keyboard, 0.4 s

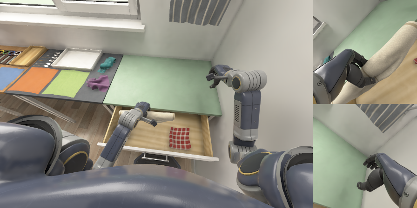R 299 427 395, 3 97 26, 11 -26 96, 60, tips 15 9 124, 21 84 125, 4 84 125, -12 84 122, -27 87 109. L -63 614 285, 3 99 10, -29 11 -95, 36, tips 23 -7 124, 26 -59 127, 5 -56 128, -13 -55 122, -28 -50 110. Base. Head 7 60. Camera 1495, 0 87 50, 100 0 0

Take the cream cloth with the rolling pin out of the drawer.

R> x1 L> d40 r26 w29 x13
